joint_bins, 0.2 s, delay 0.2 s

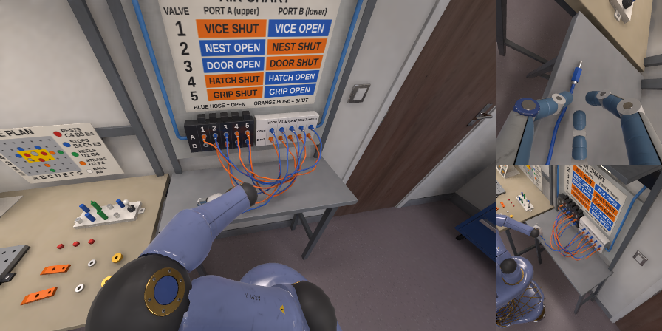R joints 86 -46 87 140 103 72 -56, 419 240 52, 36 59 -72, 93 -14 35, 21, tips 0 -19 147, 16 9 146, -16 10 147. Torso joints 425. Base. Head -10 41. Camera 23 137 617, 74 -13 -66, -18 -98 0

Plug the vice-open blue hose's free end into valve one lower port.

128 128 128 128 128 128 128 38 128 128 128 128 128 128 128 128 128 128 128 128 128 128 128
